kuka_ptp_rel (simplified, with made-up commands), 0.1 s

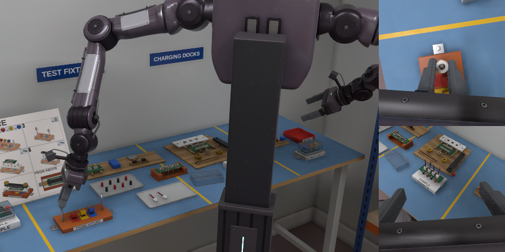R joints 1 82 -43 120 -20 21 -158, 347 -154 280, 21 83 -52, 97 -10 22, 110. L joints -15 78 -115 84 27 -25 36, -199 570 90, -20 32 -93, 85 53 0, 16. Torso joints 930. Base. Camera -1461 -111 922, 90 20 -38, 23 -97 2

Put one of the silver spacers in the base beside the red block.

L: PTP_REL {A1 -0.04, A2 -0.50, A3 0.12, A4 -0.68, A5 -0.24, A6 0.12, A7 0.30}
L: GRIP(8.7)
